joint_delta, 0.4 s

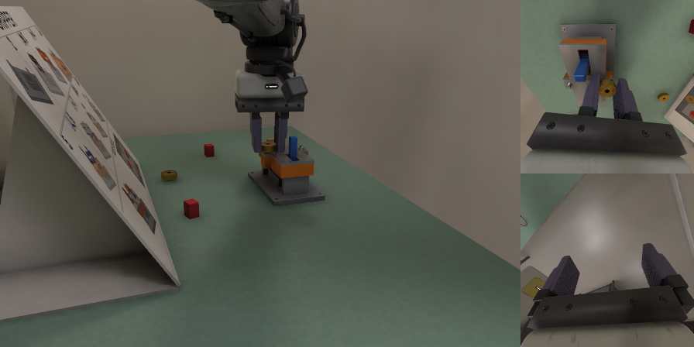R joints 111 11 -87 93 -66 88 22, 446 69 321, -4 14 -99, 88 -46 -10, 94. L joints 96 66 -109 98 -89 77 -160, 508 423 77, 1 0 -100, 22 98 0, 23. Torso joints 256. Base. Camera -124 658 264, 89 -31 -33, -33 -94 1

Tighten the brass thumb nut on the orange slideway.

L500500500499500500502511 B500500500
